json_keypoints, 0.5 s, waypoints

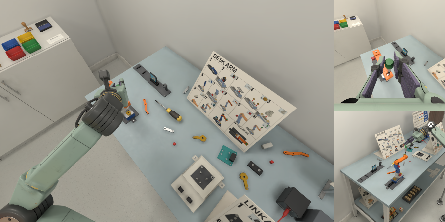R 708 245 340, 74 40 -54, 47 -88 -1, 22. Base. Camera 406 -60 795, 47 19 -86, 29 -96 -5
{"arm": {"points": [619.2, 197.3, 405.2, 697.9, 263.8, 340.2, 717.7, 226.5, 339.8]}, "base": [0.0, 0.0, 0.000]}

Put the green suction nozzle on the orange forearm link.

{"arm": {"points": [616.2, 199.7, 392.6, 699.7, 256.3, 326.8, 709.1, 238.6, 326.5]}}
